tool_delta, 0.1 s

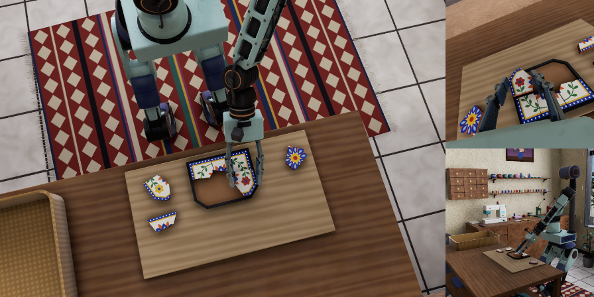R 66 987 161, 7 66 -75, -100 0 -9, 58. Camera 1062, 1 97 24, 100 -1 0

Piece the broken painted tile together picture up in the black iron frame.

R497504501498500500487
